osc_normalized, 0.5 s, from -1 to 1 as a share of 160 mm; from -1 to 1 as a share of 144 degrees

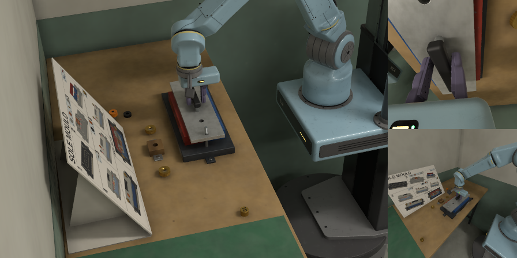R 514 114 85, 1 0 -100, 100 -1 1, 29. Base. Camera 808 1521 1106, -16 -77 -62, -97 24 -4

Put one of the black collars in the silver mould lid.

[-0.084, -0.195, 0.291, 0.000, 0.000, 0.014, 0.09, 0.000, 0.000, 0.000]
